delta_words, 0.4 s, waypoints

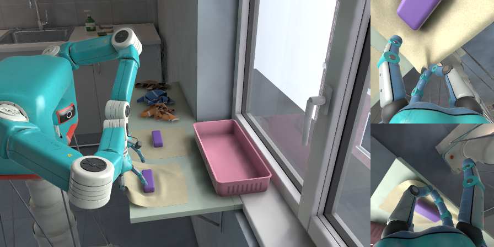R -216 713 901, 0 100 -1, -17 1 98, 0, tips 0 -8 123, 76 0 122, 0 4 122, -76 0 122. L -238 713 1044, -1 100 1, 17 1 -98, 0, tips 0 1 121, 75 0 122, 0 -7 123, -81 0 120. Base. Camera 768, 0 47 88, 100 1 0

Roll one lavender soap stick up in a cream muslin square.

R right 21 up 20 away 4t500520485i501500499m500472476r499500499 L right 21 up 20 away 3t500483487i500500500m500530476r495500497 B500500500
